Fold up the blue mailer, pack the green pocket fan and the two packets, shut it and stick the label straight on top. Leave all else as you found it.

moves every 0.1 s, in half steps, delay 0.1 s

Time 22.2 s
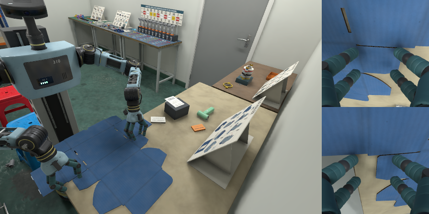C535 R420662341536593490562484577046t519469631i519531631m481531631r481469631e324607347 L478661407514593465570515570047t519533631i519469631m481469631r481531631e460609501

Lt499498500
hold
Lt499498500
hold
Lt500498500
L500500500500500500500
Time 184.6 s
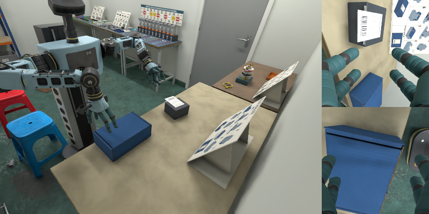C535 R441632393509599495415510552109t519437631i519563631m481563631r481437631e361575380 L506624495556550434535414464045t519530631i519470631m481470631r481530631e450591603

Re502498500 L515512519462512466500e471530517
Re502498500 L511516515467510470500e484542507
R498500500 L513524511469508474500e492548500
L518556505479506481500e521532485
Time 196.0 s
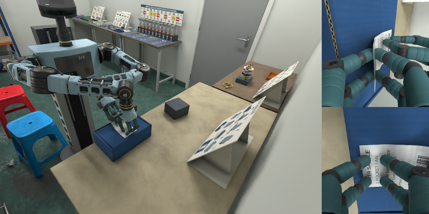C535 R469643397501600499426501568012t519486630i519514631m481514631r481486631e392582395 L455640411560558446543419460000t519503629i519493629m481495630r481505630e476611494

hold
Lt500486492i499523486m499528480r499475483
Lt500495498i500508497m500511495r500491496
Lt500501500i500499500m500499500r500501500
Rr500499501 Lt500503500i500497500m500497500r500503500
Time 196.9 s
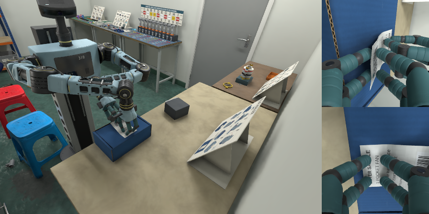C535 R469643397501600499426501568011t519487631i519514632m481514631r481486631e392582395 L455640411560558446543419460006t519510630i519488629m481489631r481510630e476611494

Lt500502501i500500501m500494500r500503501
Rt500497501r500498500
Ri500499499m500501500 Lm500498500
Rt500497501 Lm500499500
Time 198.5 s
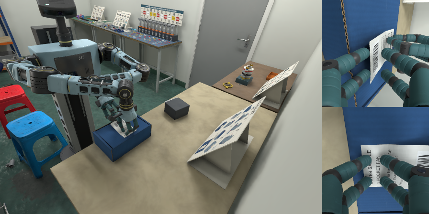C535 R469643397501600499426501568011t519487631i519514631m481514631r481486631e392582395 L451640414560558445543419461016t518516631i519484631m481485631r481516631e476611493

Rr500498501 L453486554m500499500
L462488546
Rt500494502 L474492529
L489498513
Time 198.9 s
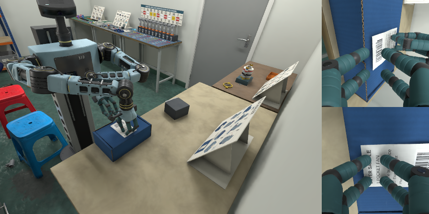C535 R469643397501600499426501568011t519487631i519514631m481514631r481486631e392582395 L445638421560558445543419461016t518516631i519484631m481484631r481516631e476612493

hold
hold
Rr500497501 L500500500
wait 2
L500500498
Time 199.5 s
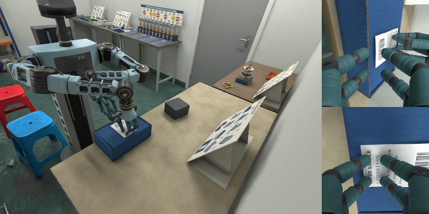C535 R469643397501600499426501568012t519487631i519514631m481514631r481486631e392582395 L444638423560558446543419460016t518516631i519484631m481484631r481516631e475612492

Rt500494502 L500502496
hold
hold
Rt500493502 L500500500
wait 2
R494490504 L515484527509502514500
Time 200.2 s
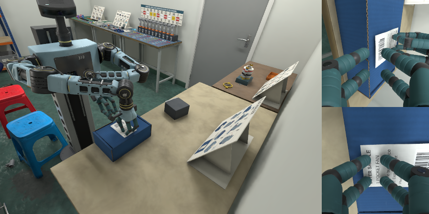C535 R469643397501600499426501568012t519486631i519514631m481514631r481486631e392582395 L444638423560558445543419460016t518516631i519484631m481484631r481516631e475612492

R486472509 L531468552517504529500e538480572
R466464528 L544452576524508539500e553456605
R445466549t500501500r500501500 L550444587526508543500e552446621
R435488557t500505498r500502499 L547440593526508543500e543448628
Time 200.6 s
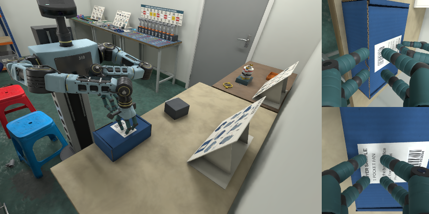C535 R467640399501600500426501568018t519480633i519514631m481514631r481484632e391580394 L448634430550571450553429453015t518516631i519484631m481484631r481516631e479610500

R439510551 L547440593528508545500
R458530534t500504499 L549442591528508545500
R477538519 L548446585528508543500
R489530509t500501500 L535458564520506533500
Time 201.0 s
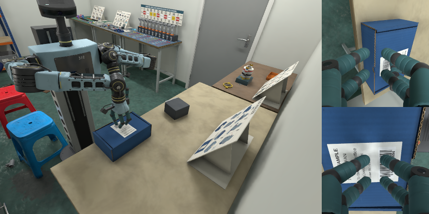C535 R459642406501600499426501567013t519485631i519514631m481514631r481486631e385577388 L455626444529586459565451442015t518516631i519484631m481484631r481516631e485603520

hold
hold
R496502500
R496480500e502488504
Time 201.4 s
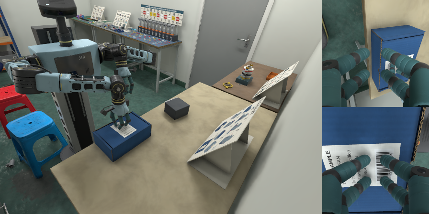C535 R458644407501600499426501568013t519486631i519514631m481514631r481486631e384578387 L459622450518592464568462437015t518516631i519484631m481484631r481516631e485600530

R496458500e498478504
R496454500
hold
R496484500
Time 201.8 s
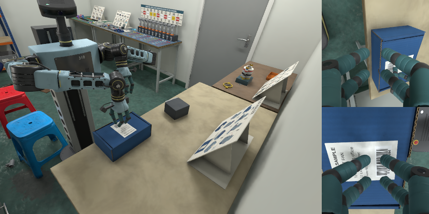C535 R458639407500600500426500567012t519486631i519514631m481514631r481486631e384576388 L459622450518592465568463437015t518516631i519484631m481484631r481516631e485600530

hold
hold
hold
hold
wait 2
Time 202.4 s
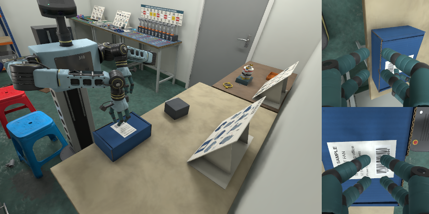C535 R458638407500600500426500567012t519486631i519514631m481514631r481486631e384575388 L459622450518592465568463437015t518516631i519484631m481484631r481516631e485600530

L496498502
hold
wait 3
R488464499
R474434495
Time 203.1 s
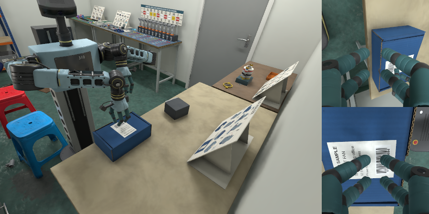C535 R458638407500600500426500568012t519486631i519514631m481514631r481486631e384575388 L459622450518592465568463437015t518516631i519484631m481484631r481516631e485600530

R443420483500498494500
R414432468501498488500e405462445
R390448454501498484500e373470431
R379460446501500484500e357482433
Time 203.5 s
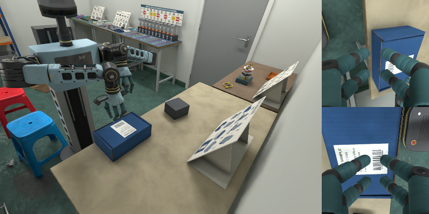C535 R452628405503600500426502567012t519486631i519514631m481514631r481486631e377571383 L459622451518592465568463437015t518516631i519484631m481484631r481516631e485600530

R373468443503500484500e349496440
R371472443503498484500e344508452
R371474443503498484500e340518464
R377474446501498486500e347524478
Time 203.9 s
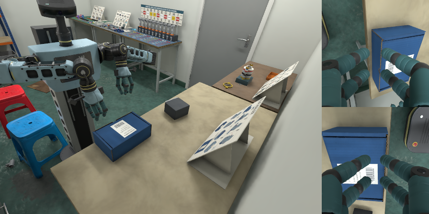C535 R434623396513599500426509567012t519486631i519514631m481514631r481486631e354568373 L458622450518592465568463437015t518516631i519484631m481484631r481516631e485600530

R408482461501500490500
hold
hold
hold
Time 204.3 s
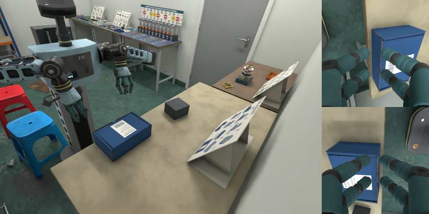C535 R419619389520598501427515567012t519486631i519514631m481514631r481486631e334572371 L458622450518592465568463437015t518516631i519484631m481484631r481516631e485600530

hold
hold
R486488497t500494500i500506500m500506500r500494500 L498492502t500506500i500494501m500494500r500506500
R476478493t500482500i500518500m500517500r500482500 L498484502t500518500i500482501m500482500r500518500
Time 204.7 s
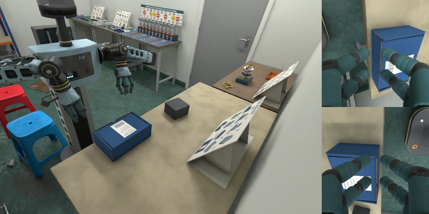C535 R418619389520598501427514567012t519486631i519514631m481514631r481486631e333572371 L458622450518592465568463437015t518516631i519484631m481484631r481516631e485600530

R469470488t500471500i500529500m500528500r500471500 L498478502t500529500i500471500m500471500r500529500
R469470488t500473500i500528500m500528500r500472500 L498476502t500526500i500473500m500474500r500526500
R474478493 Lr500517499
hold
